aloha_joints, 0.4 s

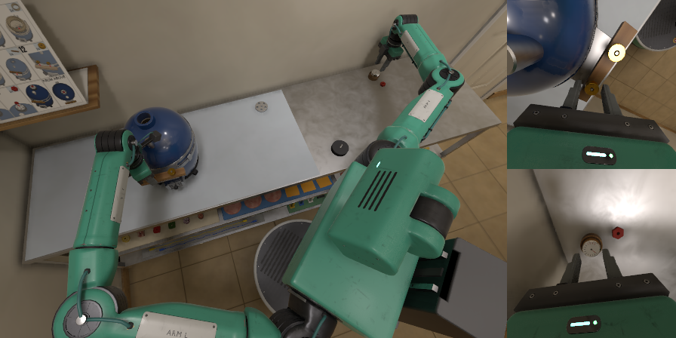R joints 92 104 -99 50 -86 85 -103, 202 -954 79, 1 1 -100, -76 65 0, 40. L joints 105 26 -99 80 -76 90 122, 665 118 222, 0 0 -100, -93 36 0, 37. Torso joints 579. Base. Camera 209 183 940, 23 -34 -91, -84 -54 -1
[1.840, 0.449, -1.724, 1.402, -1.330, 1.579, 2.135, 0.34, 1.613, 1.807, -1.723, 0.870, -1.496, 1.476, -1.804, 0.36, 0.579, 0.000, 0.000, 0.000]

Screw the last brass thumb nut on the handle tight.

[1.815, 0.453, -1.687, 1.403, -1.358, 1.600, 1.643, 0.02, 1.613, 1.807, -1.723, 0.870, -1.496, 1.476, -1.804, 0.36, 0.579, 0.000, 0.000, 0.000]
